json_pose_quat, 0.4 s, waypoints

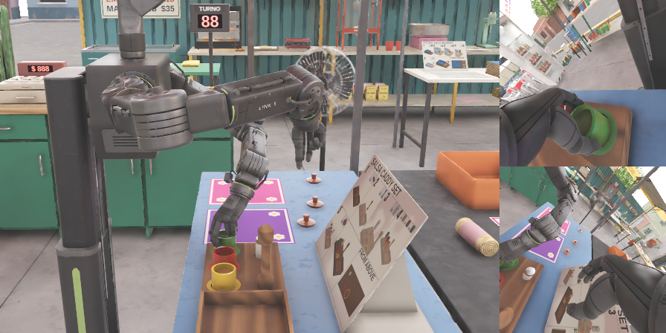R 451 -252 321, 0 0 -100, 34 94 0, 44, tips 13 11 104, 20 67 105, 5 68 105, -8 34 56, -17 33 50. L 277 -113 67, 0 0 -100, 65 76 0, 49, tips 13 -7 104, 20 -69 105, 5 -69 105, -8 -36 47, -18 -35 43. Base. Camera 294 -1385 670, 4 95 -31, 100 -4 0
{"right": {"position": [0.451, -0.252, 0.321], "rotation": [0.000, -0.173, -0.985, 0.000], "gripper": 0.044, "thumb": [0.013, 0.011, 0.104], "index": [0.020, 0.067, 0.105], "middle": [0.005, 0.068, 0.105], "ring": [-0.008, 0.034, 0.056], "little": [-0.017, 0.033, 0.050]}, "left": {"position": [0.277, -0.113, 0.067], "rotation": [0.000, -0.347, -0.938, 0.002], "gripper": 0.049, "thumb": [0.013, -0.007, 0.104], "index": [0.020, -0.069, 0.105], "middle": [0.005, -0.069, 0.105], "ring": [-0.008, -0.036, 0.047], "little": [-0.018, -0.035, 0.043]}, "base": [0.000, 0.000, 0.000]}

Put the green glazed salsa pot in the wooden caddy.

{"right": {"rotation": [0.000, -0.173, -0.985, 0.001], "thumb": [0.012, 0.010, 0.104], "ring": [-0.008, 0.034, 0.055]}, "left": {"position": [0.277, -0.113, 0.058], "gripper": 0.034, "thumb": [0.013, -0.027, 0.102], "index": [0.020, -0.059, 0.104], "middle": [0.005, -0.059, 0.103], "ring": [-0.008, -0.035, 0.047]}}
